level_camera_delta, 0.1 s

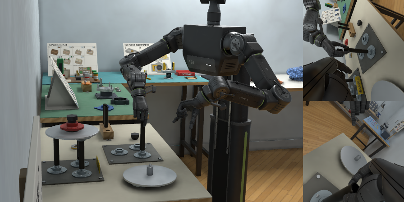R -24 496 1801, 0 100 -1, 21 -1 -98, 8, tips 12 25 106, 15 53 105, 5 38 58, -8 35 52, -18 34 47. L 132 448 1637, -46 82 -35, 60 0 -80, 61, tips 13 11 103, 13 -89 104, 5 -37 63, -8 -34 56, -18 -33 50. Base. Camera 649, 0 21 98, 100 -2 0

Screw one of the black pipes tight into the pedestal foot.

R500500500500500500492t505507497i498496499r500500499l500500500 L500500500500500500501t500500500i500500500m500500500r499500500l500500500 B500500500
